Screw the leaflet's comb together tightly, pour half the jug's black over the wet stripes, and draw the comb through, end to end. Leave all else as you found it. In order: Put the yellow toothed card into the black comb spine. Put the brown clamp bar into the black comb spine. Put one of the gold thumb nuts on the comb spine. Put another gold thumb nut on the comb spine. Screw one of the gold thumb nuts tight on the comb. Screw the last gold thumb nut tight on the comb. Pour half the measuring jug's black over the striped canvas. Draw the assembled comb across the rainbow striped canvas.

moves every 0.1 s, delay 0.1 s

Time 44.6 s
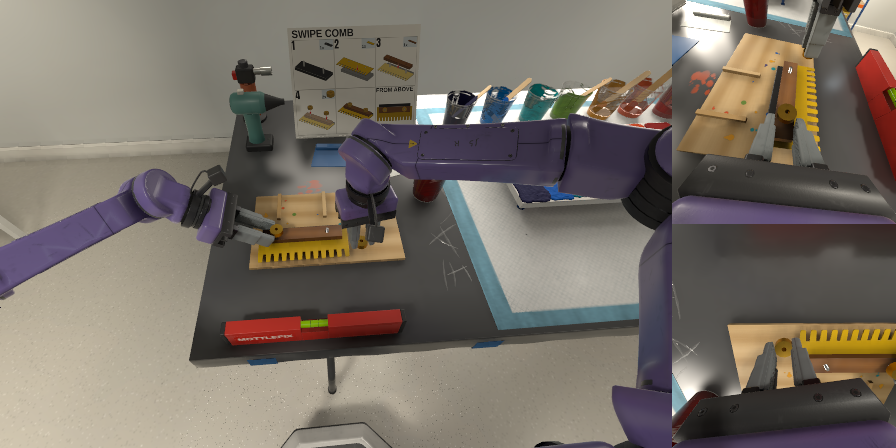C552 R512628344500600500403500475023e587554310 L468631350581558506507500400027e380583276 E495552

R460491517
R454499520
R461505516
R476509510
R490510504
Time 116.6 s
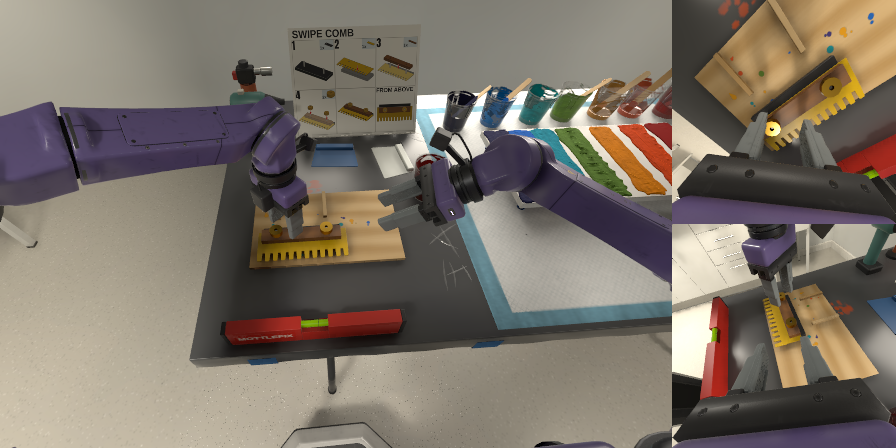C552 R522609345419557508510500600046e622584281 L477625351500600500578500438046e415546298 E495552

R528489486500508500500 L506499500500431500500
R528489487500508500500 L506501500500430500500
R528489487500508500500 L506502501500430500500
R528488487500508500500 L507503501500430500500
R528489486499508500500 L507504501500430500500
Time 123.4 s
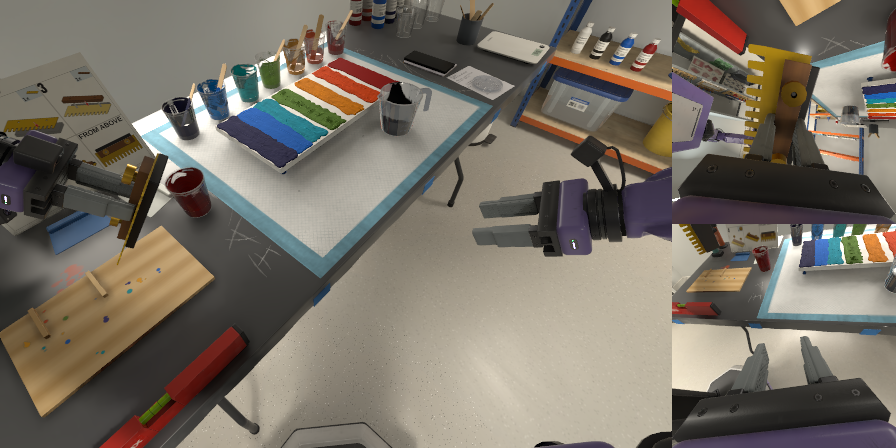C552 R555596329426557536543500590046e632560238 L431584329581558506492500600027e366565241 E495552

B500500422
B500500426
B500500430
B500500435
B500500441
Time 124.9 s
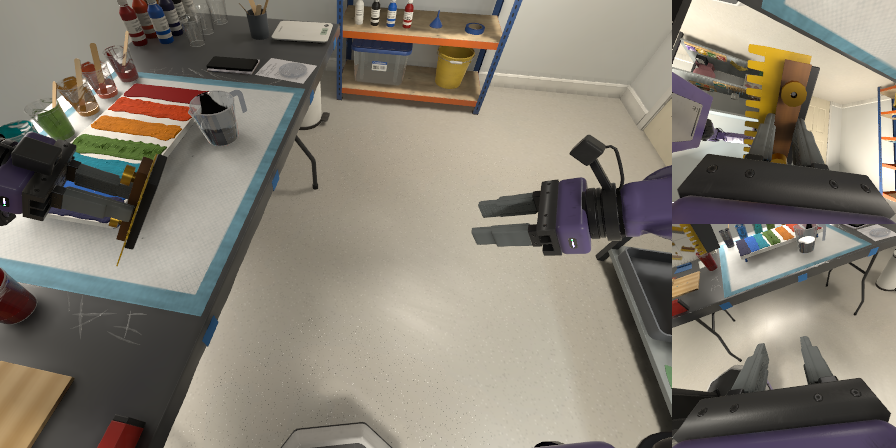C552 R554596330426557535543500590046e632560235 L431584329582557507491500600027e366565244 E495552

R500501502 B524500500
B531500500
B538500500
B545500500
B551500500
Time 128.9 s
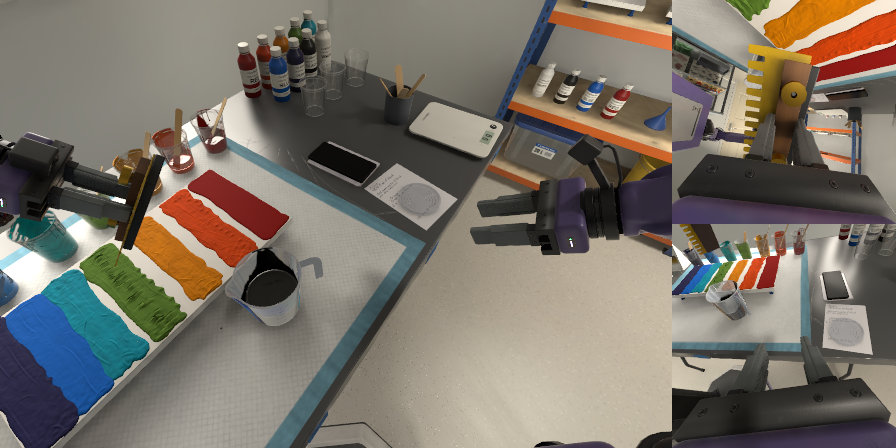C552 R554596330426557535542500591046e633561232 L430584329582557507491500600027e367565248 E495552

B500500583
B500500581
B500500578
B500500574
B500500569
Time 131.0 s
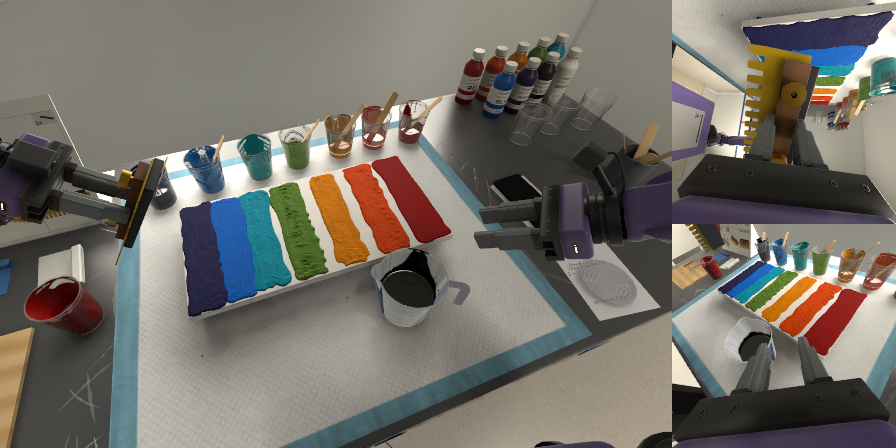C552 R555598327424557532539500592040e632560233 L429585328581558509497489599027e366566242 E495552

R511522471501487503500 L482512492535518507500
R512523472500487502500e497497489 L482512493536518507500
R510522473500487502500 L482511493536518507500
R507521476500489502500 L482511493536518507500
R502517484500492501500 L482510493535518507500
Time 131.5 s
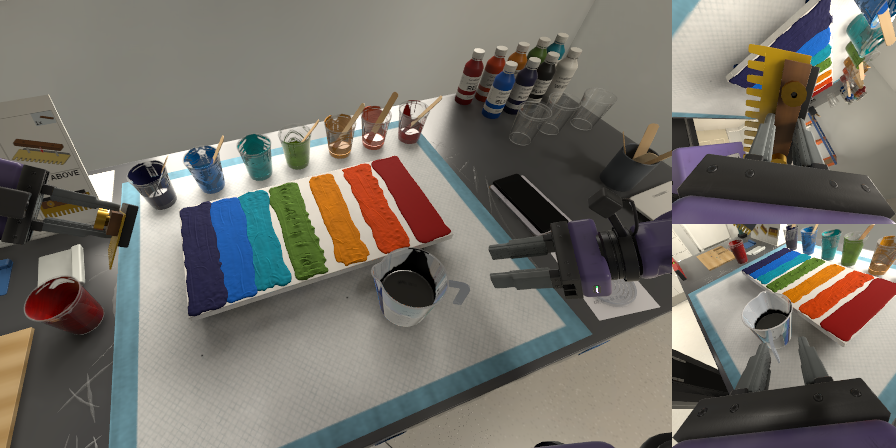C552 R560608315418554519522500598040e631560227 L421590325579558519524442578027e365572233 E495552

R496513492 L483511493535518507500
R492510498 L483510493535518507500
R489509500 L484510493534517507500
R492506500 L488507495524513505500
L494503497513507503500
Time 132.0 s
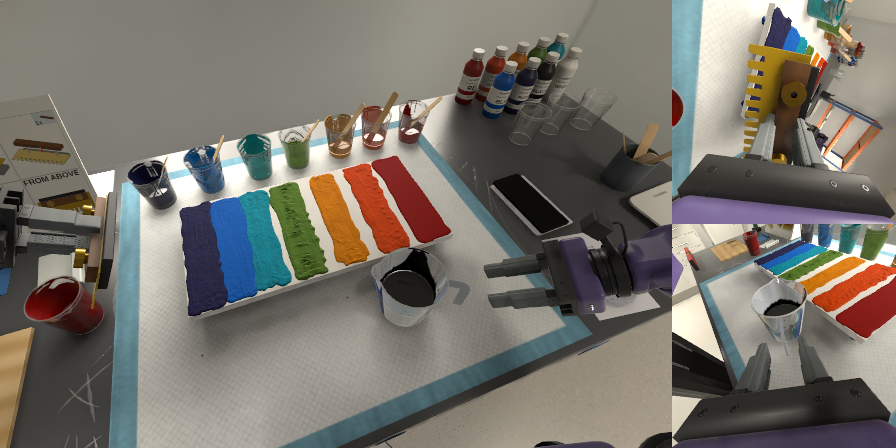C552 R559613312416553513515500599040e631561228 L414595322579554527547417531027e366578225 E495552

hold
hold
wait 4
L500499499
hold
hold
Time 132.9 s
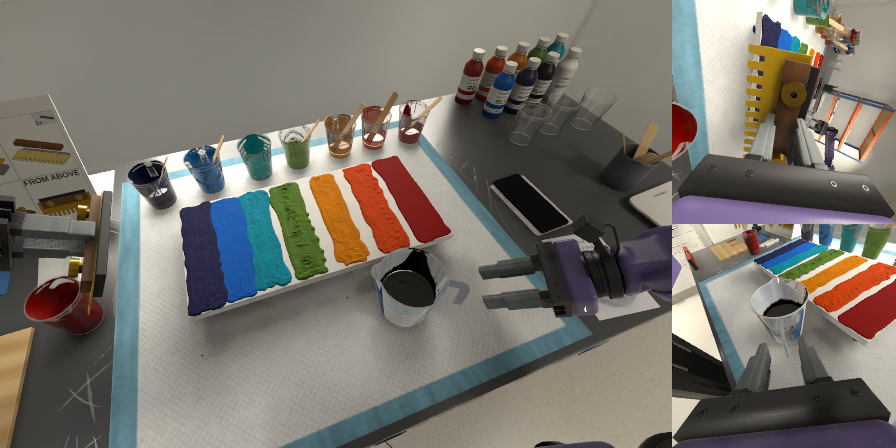C552 R558614312416553513515500599040e631561229 L413596322580553528550416518027e367579223 E495552

hold
R493504501
R486507502500501500500
R480510502
R479510502500502500500
R479511502
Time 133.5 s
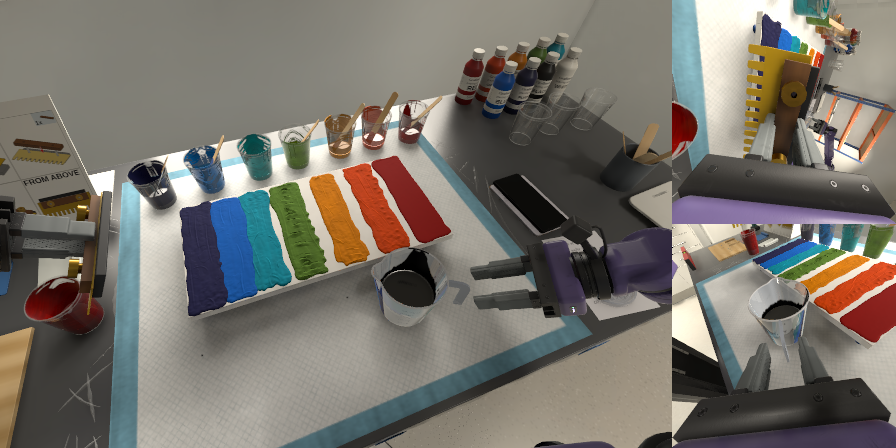C552 R554616312416553513516500599040e632562231 L413596322580554528550416518027e367579223 E495552

R480510502
R486507502500501501500e502501511
hold
R498501500
hold
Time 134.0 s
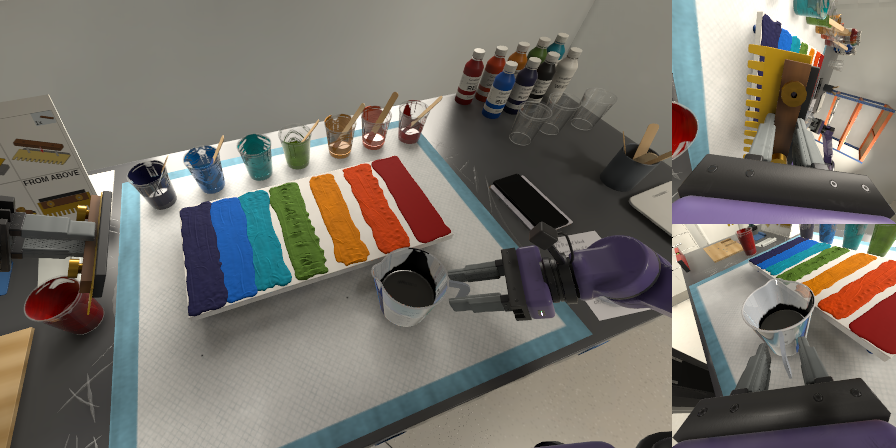C552 R547620313416553515517500598040e633564236 L413596322580554528550416518027e367579223 E495552

hold
hold
R500500500500500499460
hold
hold
hold
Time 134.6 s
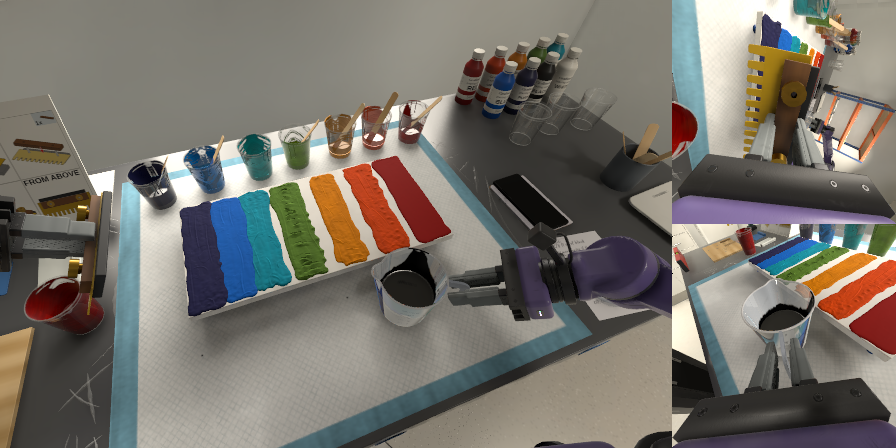C552 R547620313417553515518500598009e633563236 L413596322580553528550416518027e367579223 E495552

hold
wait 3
R500494500
R501483500
R500472500
R500465500
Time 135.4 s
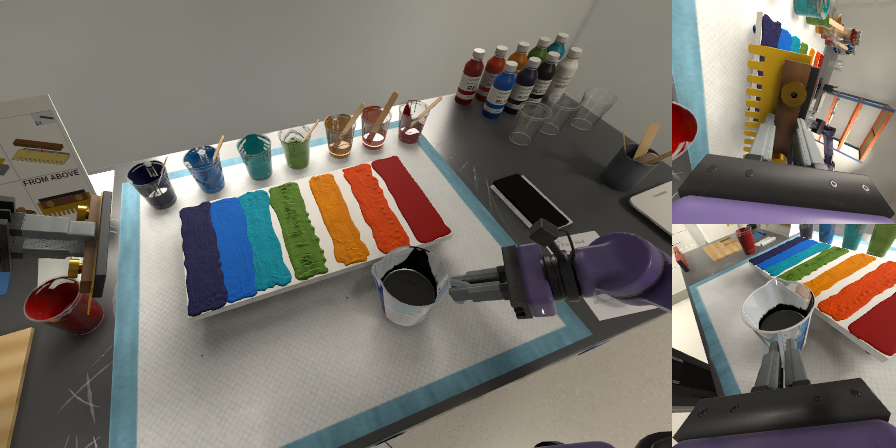C552 R547617313417554515518500598010e633563236 L413596322580554528550416518027e367579223 E495552

R500465501
R502467504
R506471512500502500500e500499501
R511476522499505497500e501498508
R515482531498508494500
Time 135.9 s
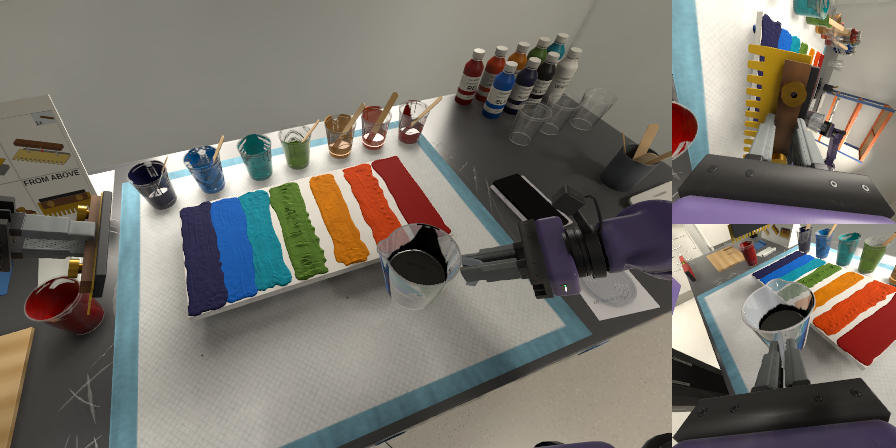C552 R548604315418555515519500598010e632563233 L413596322580553528550416518027e367579223 E495552

R519486539498510493500
R521489543497511492500
R522490546497512492500
R523491546497512492500
R523491546498511492500
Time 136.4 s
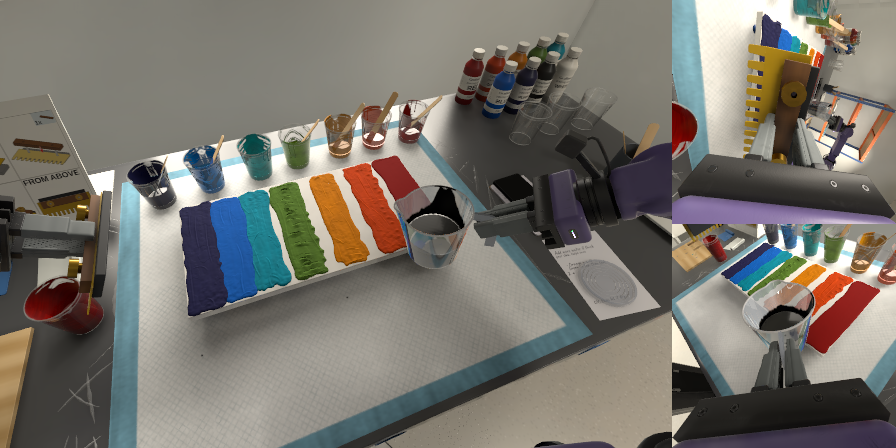C552 R556599332429566524533502594010e633564243 L413595322580554528550416518027e367579223 E495552

R523491546498511491500
R523491546498511491500
R519492538498509493500
R511494523499506496500
hold
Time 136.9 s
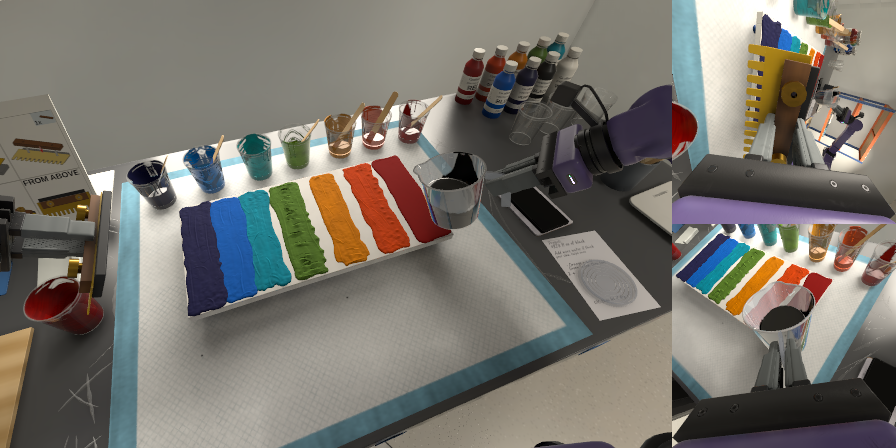C552 R566596350442576530546501589010e632570258 L413595322580554528550416518027e367579223 E495552

R501498502 L499499499501500499500
hold
R501499500501500501500
L500499500500500500500
hold
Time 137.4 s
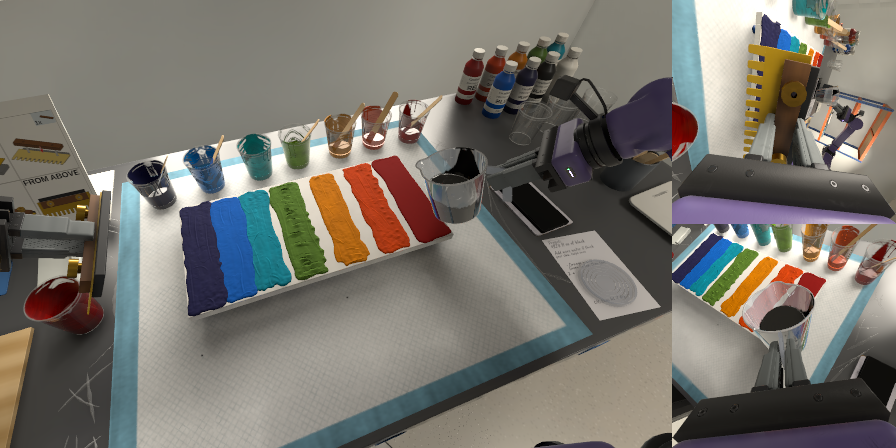C552 R566595352443576531548500588010e632571260 L412595322580553529550415518027e367579223 E495552

L500499499
hold
hold
hold
R500499499501500501500
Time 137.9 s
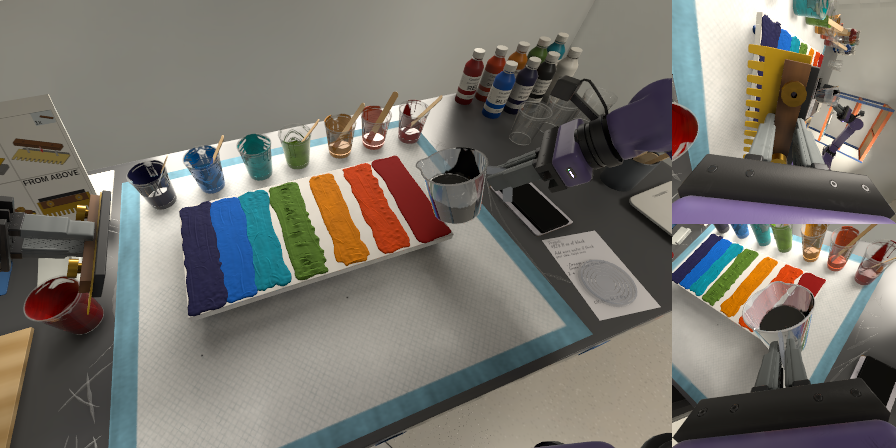C552 R566595351443576531548500588010e632571260 L412595322580553529550415518027e367579223 E495552

hold
hold
hold
hold
hold
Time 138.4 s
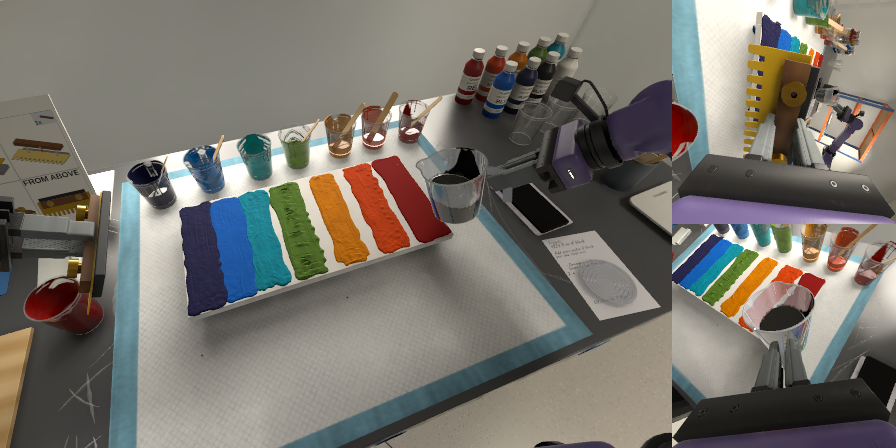C552 R566595351443576531548500588010e632571259 L412595322580553529550415518027e367579223 E495552

hold
R498496502497500495500
R496494505493501488500e493505530
R494492507491501483500e487504543
R493492508490502482500e484501545
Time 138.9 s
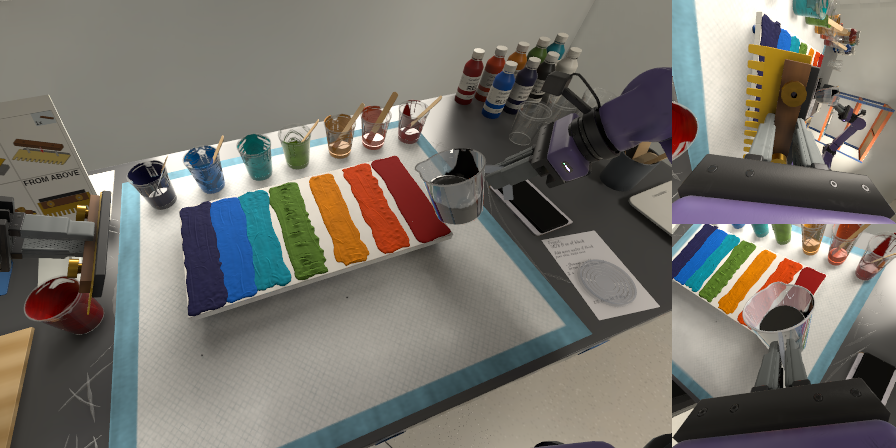C552 R566595352449582527548500588010e631572263 L412596322580553529550415518027e366579223 E495552

R493492508491502482500
R493491508491502482500
R492492507491502482500
R491493506490501482500
R489495506491501483500
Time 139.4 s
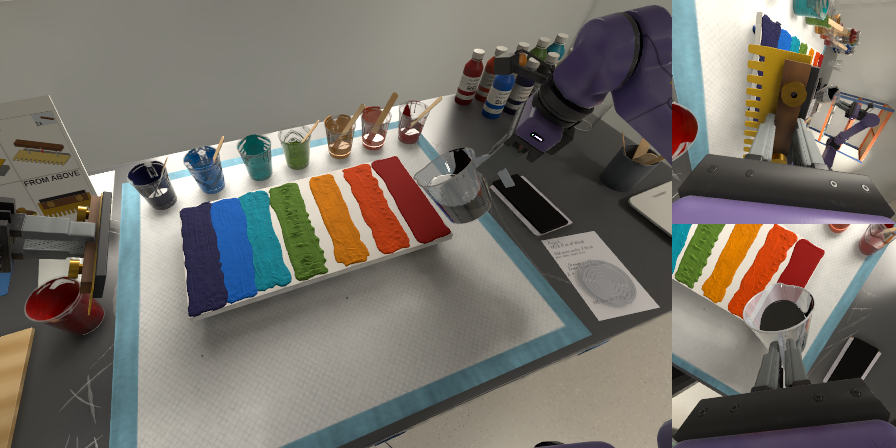C552 R563593355474595515550500586010e623571282 L412596322580553529550415518027e367579223 E495552

R489497506491500485500
R492498504494500489500
R495498502
R494498499499500497500
R490498497
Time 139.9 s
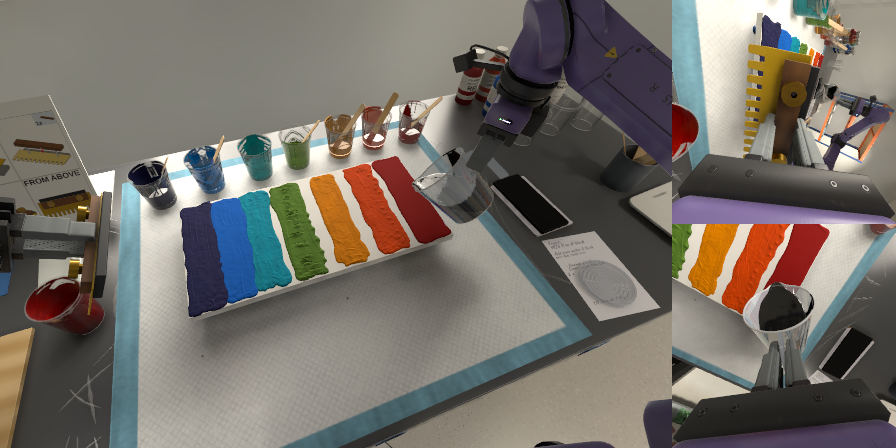C552 R560592357491600505551500586010e614565293 L412596322580553529550415518027e367579222 E495552

R483499495499499498500
R477499493499498498500
R473499492
R473498492500498499500
R473498492499498499500
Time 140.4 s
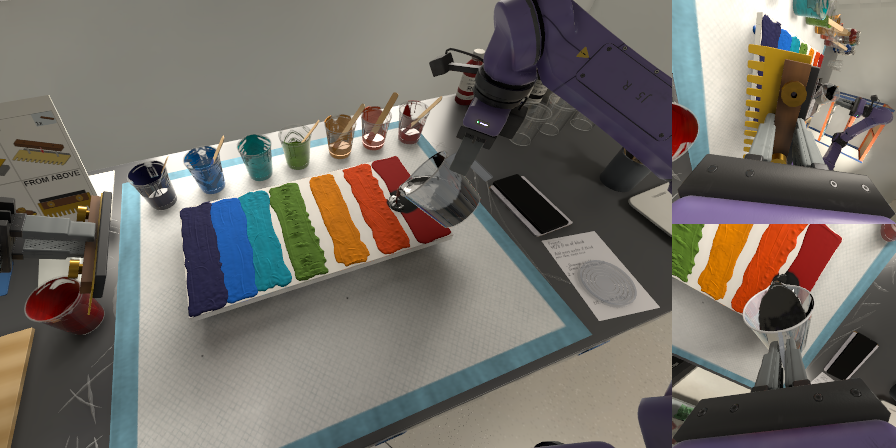C552 R551592355494600504549500587010e611564296 L412596322580553529550415518027e367579223 E495552

R473499492499497498500
R472499491
R472499491500498499500
R472499491499498499500
R473499492499498499500
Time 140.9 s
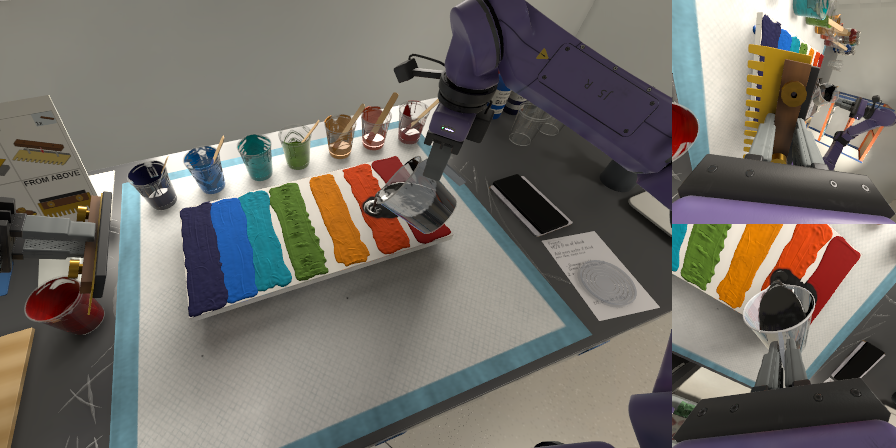C552 R540592352496600502546500589010e605563301 L412596322580553529550415518027e367579223 E495552

R473499492499497498500e482500512
R472499492
R472499491500498499500
R472499491499498499500
R473499491499498498500
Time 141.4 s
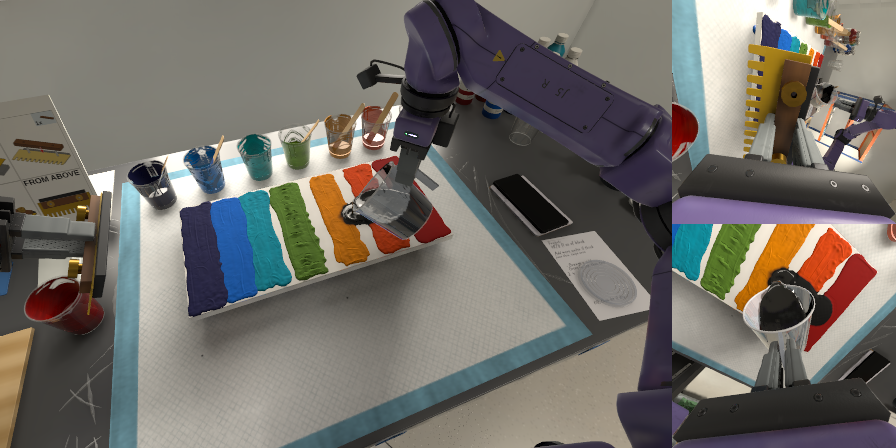C552 R528592349498600501543500590010e598563306 L412596322580553529550415518027e367579223 E495552

R472499492499498498500
R472499492500498498500
R472499492500498499500
R473499492500497499500
R473499492499497499500
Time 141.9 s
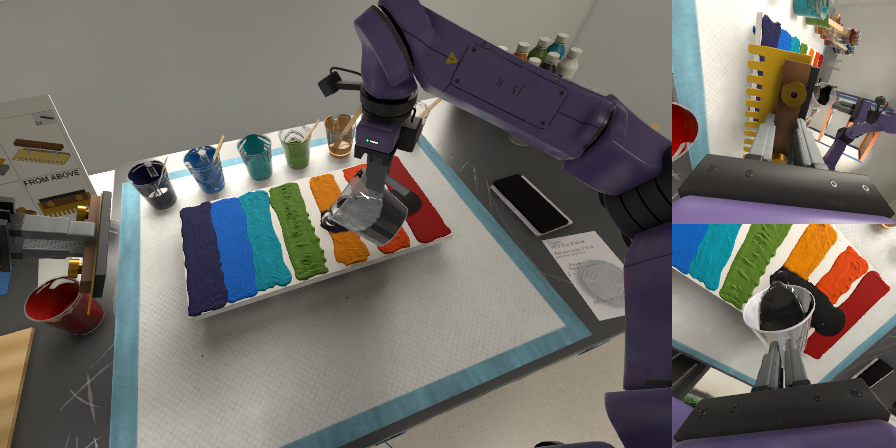C552 R516592345501600500540500591010e589561310 L412596322580553529550415518027e367579223 E495552

R472499492499498498500
R472500491499498498500
R472500491500498498500
R472499491500498499500
R472499492500498499500
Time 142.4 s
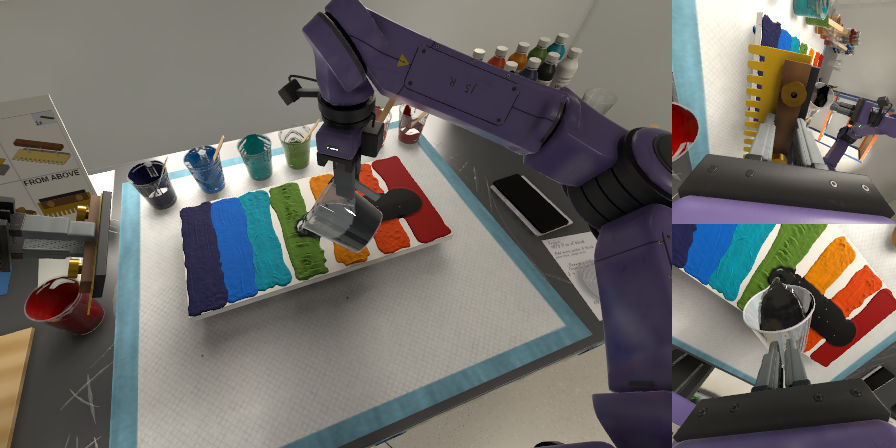C552 R504592342504600499537500593010e579559314 L412596322580553529550415518027e367579223 E495552

R472499492499498498500
R472500491499498498500e470499504
R472500491499498498500
R472500491500497498500
R472499492
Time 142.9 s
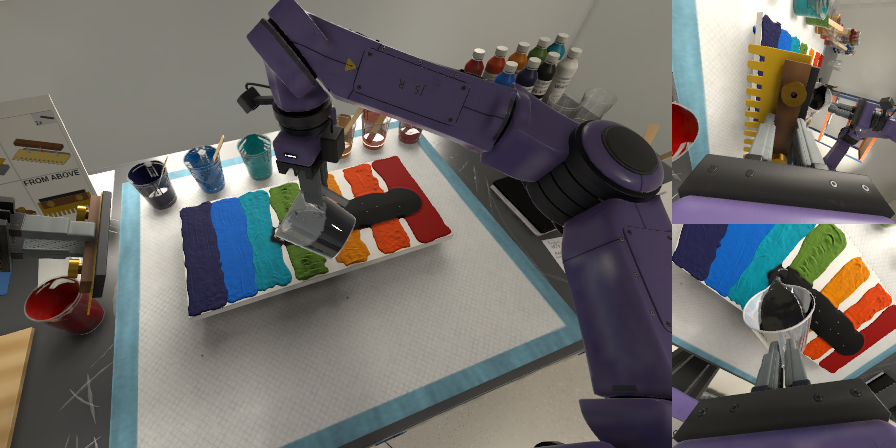C552 R492592339507600497535500594010e567558315 L412596322580553529550415518027e367579223 E495552

R472499491500498498500
R472499491499498498500
R472500491499498498500
R472500492499497499500
R472500492500498499500
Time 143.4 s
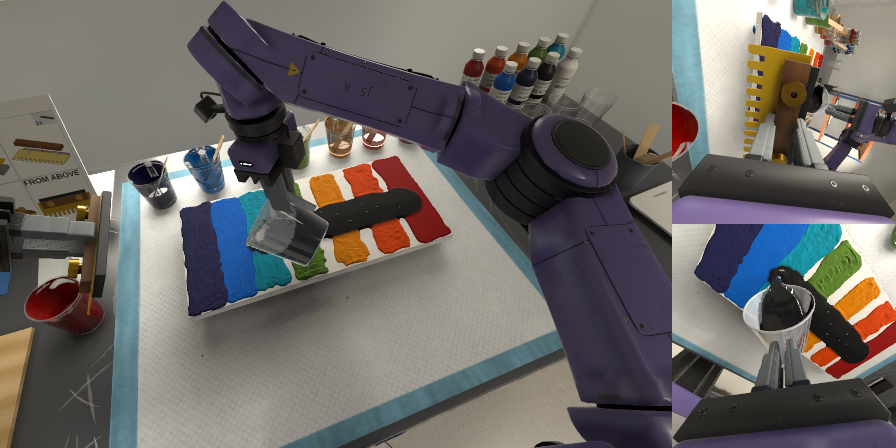C552 R480592336510599497531500595010e554556315 L412596322580553529550415518027e367579223 E495552

R473499491500498500500
R479498489502498506500
R485496488505497514500
R491496487506497521500
R494496487506498523500
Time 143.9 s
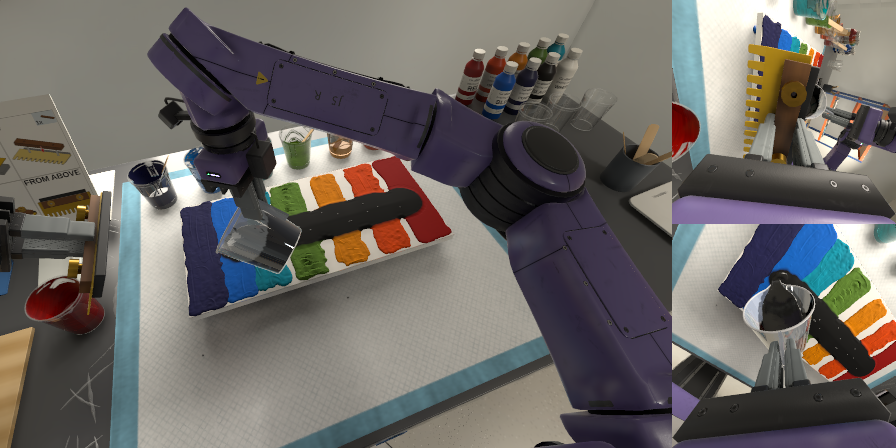C552 R470592332502600500528499596010e548558314 L413596322580553529550415518027e367579223 E495552

R501498490506499524500e534542507
R506500492506500523500e537547503 Le500501500
R511503495506500523500e541551499
R513504496506500522500
R510503497504500516500
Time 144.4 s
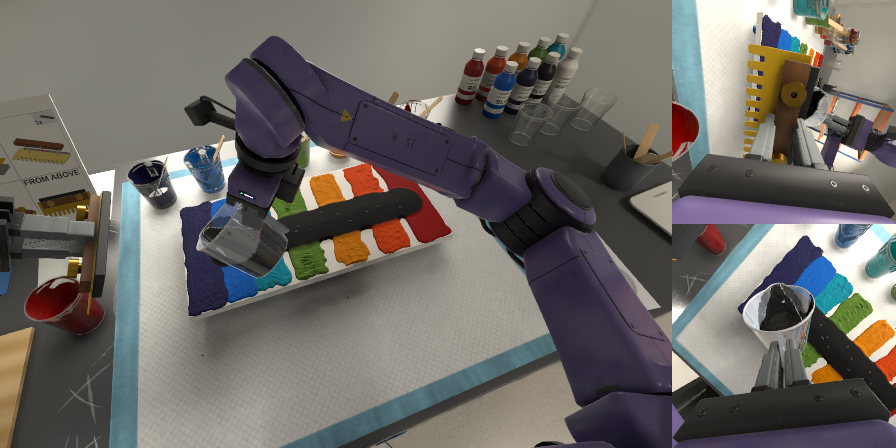C552 R471592328467594510527499596010e563576317 L412596322580553529550415518027e367579223 E495552

hold
R501500499
hold
hold
hold
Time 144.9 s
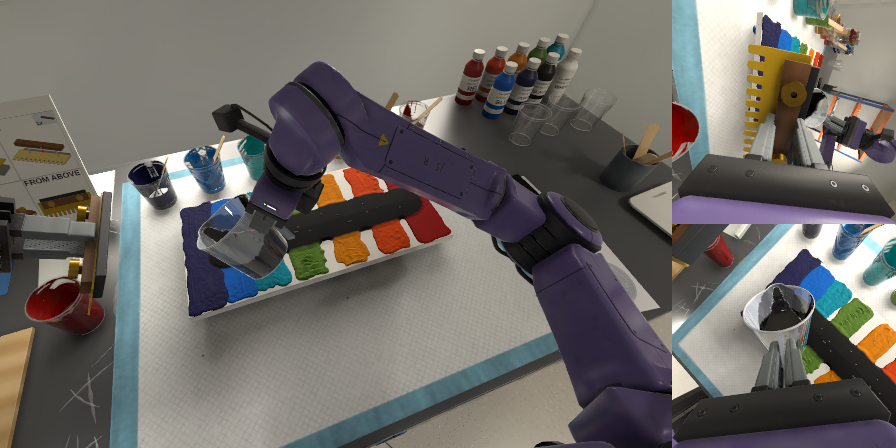C552 R473593327458590512527500596010e570585315 L412596322580553529550415518027e367579223 E495552

hold
hold
hold
hold
hold
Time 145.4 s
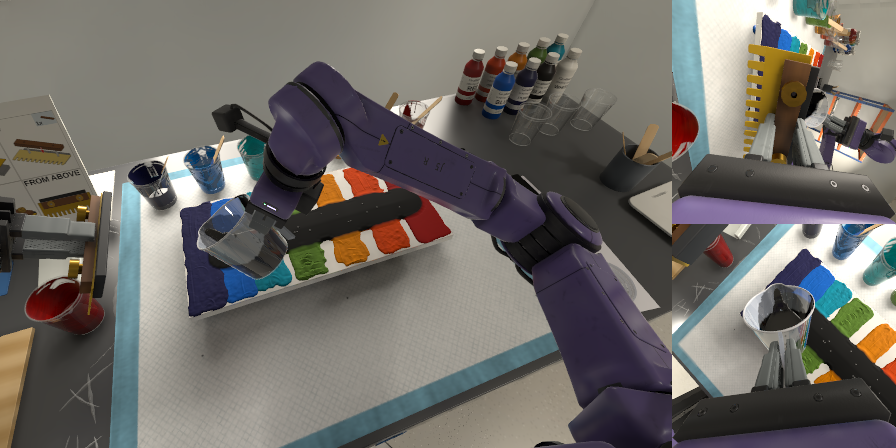C552 R473593327458590512527500596010e569585315 L412596322580553529550415518027e367579223 E495552

hold
hold
hold
R510504498502499508500
R520508497504498516500
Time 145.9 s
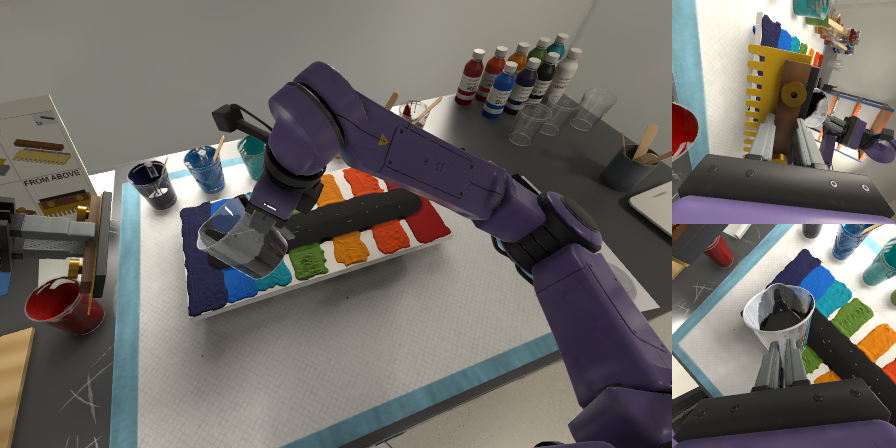C552 R473593327457590512527500596010e569585315 L412596322580553529550415518027e367579223 E495552

R529512495505498522500
R532512495505497523500
R532512494506497523500e556546456
R532511493506497522500e559533451
R537509492505498518500e564515449
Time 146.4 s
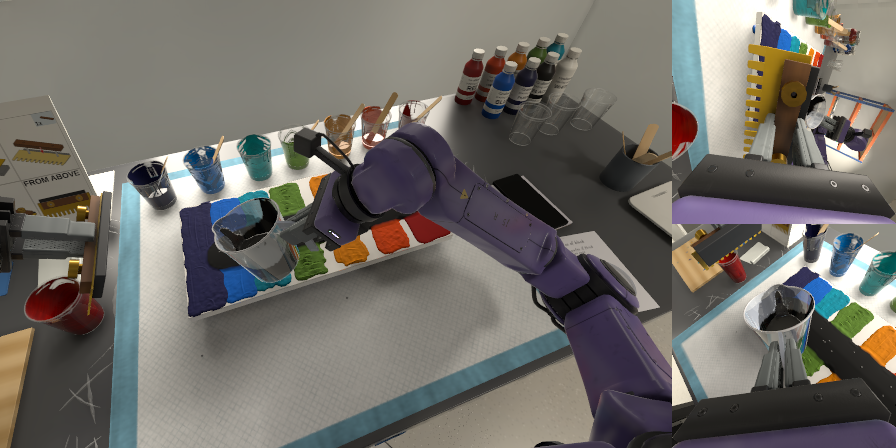C552 R484598326431571516523500597010e588604303 L412596322580553529550415518027e367579223 E495552

R543508491503498514500e566497448
R549506490502498510500e569477446
R553504489501498507500e569458443
R556503488501498505500e565438438
R557502488501498504500e556419434
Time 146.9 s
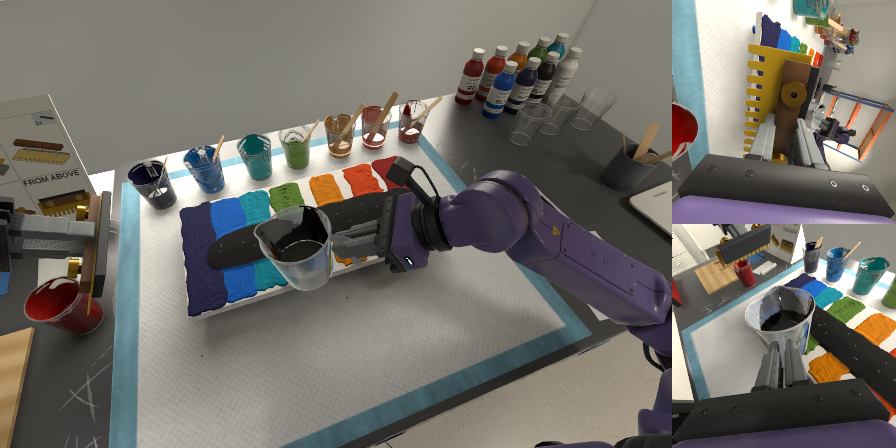C552 R503601322419556517520500598010e616602281 L412596322580553529550415518027e367579223 E495552

R557502488501498504500
R557502489500499504500e526404431
R558502491501500504500e510421434
R559501493501501504500e501447437
R558501493501501505500e497470442
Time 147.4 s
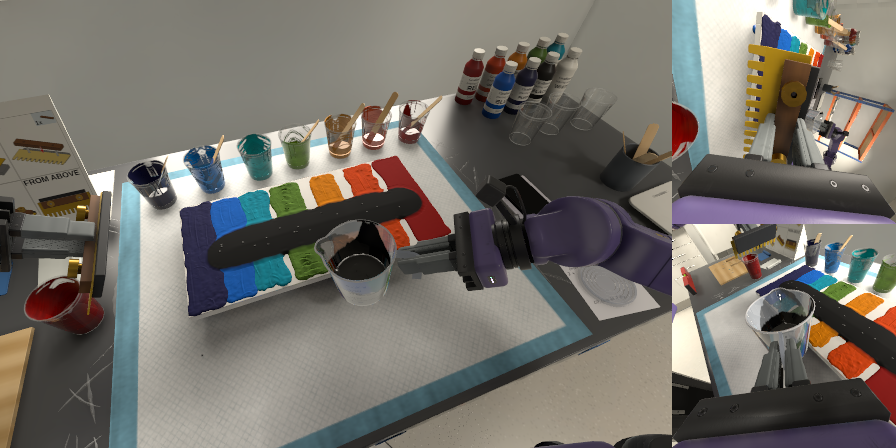C552 R527603316416552514517500599010e633566253 L412596322580553529550415518027e367579223 E495552

R554504492501500505500e495483452
R542511493501499505500e496491468
R529519495
R515528497
R507532499
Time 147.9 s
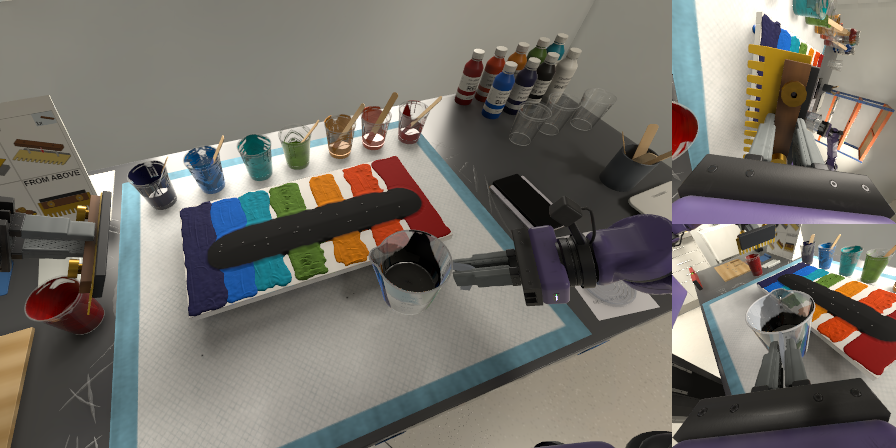C552 R545607313413547515517500599010e632557234 L412596322580553529550415518027e367579223 E495552

R502529499
R501524499
R500517499
R500512499
R500507500
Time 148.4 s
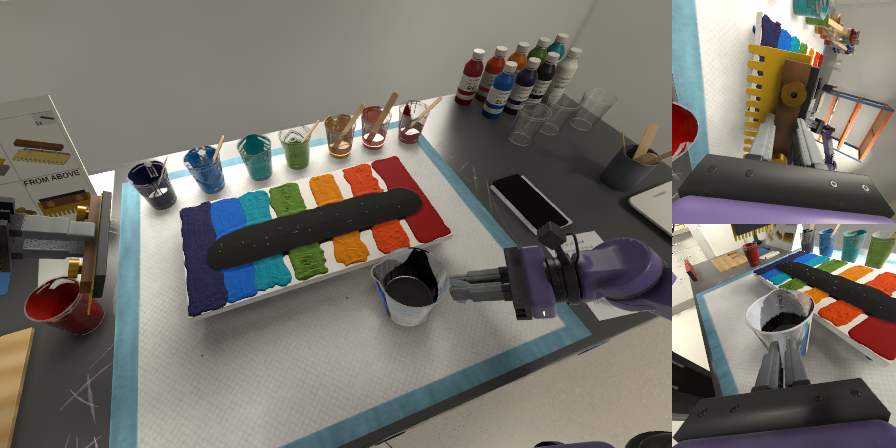C552 R546618313413546515517500599010e632560237 L412596322580553529550415518027e367579223 E495552

hold
hold
hold
hold
hold
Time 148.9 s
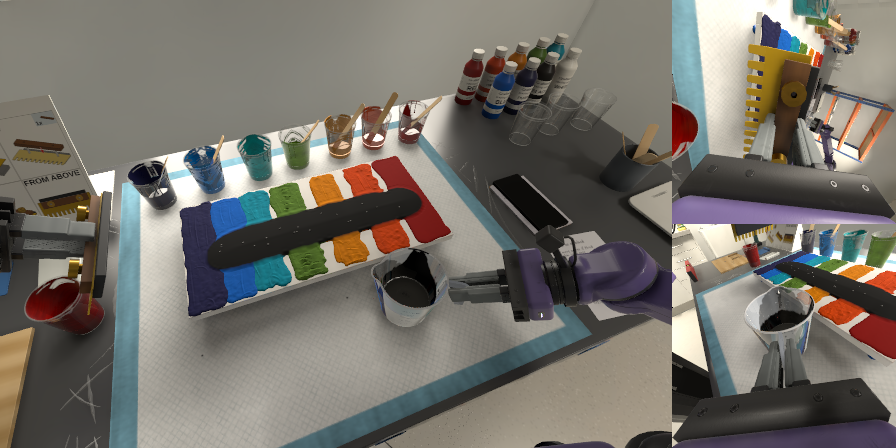C552 R546619313412546515517500599010e633561238 L412596322580553529550415518027e367579223 E495552

hold
hold
hold
hold
hold
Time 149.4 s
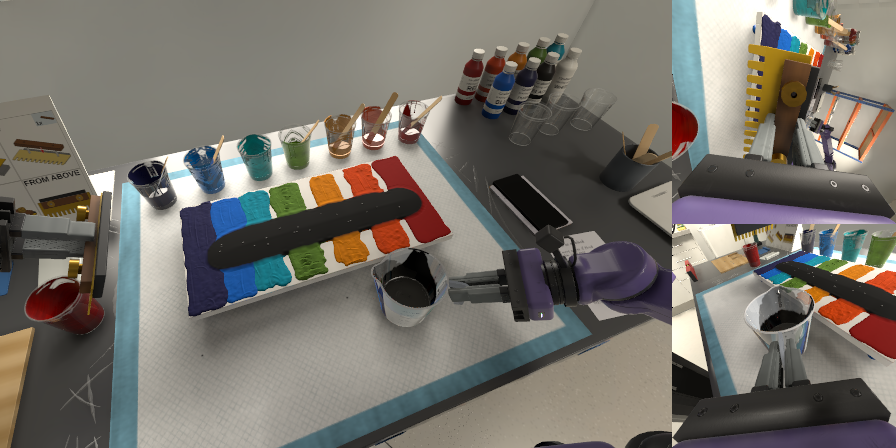C552 R546619313412546515517500599010e633561238 L412596322580553529550415518027e367579223 E495552

hold
hold
hold
hold
hold
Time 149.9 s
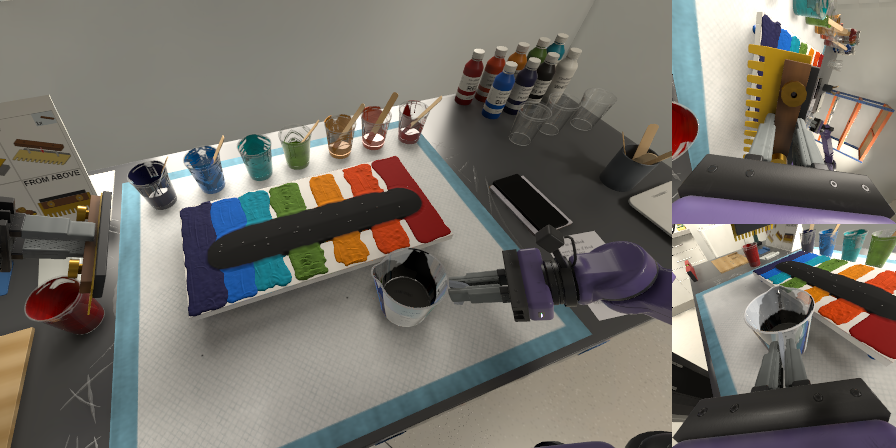C552 R546619313412546515517500599010e633561238 L412596322580553529550415518027e367579223 E495552

hold
hold
hold
hold
hold
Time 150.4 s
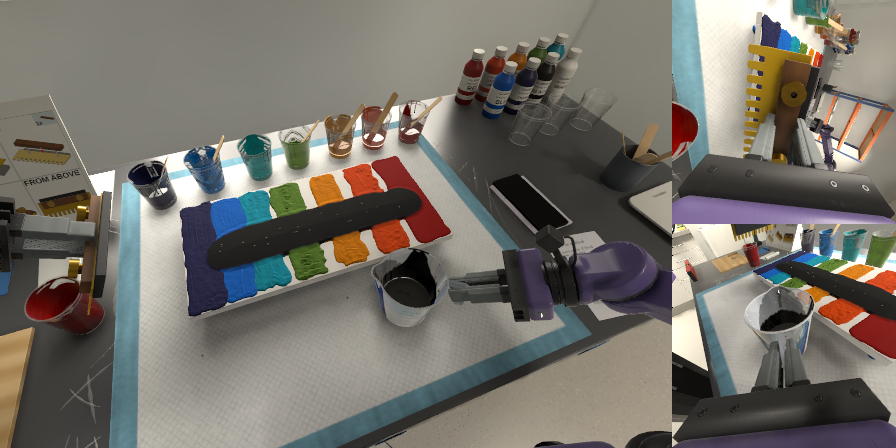C552 R546619313412546515517500599010e633561238 L412596322580553529550415518027e367579223 E495552

hold
hold
hold
hold
hold
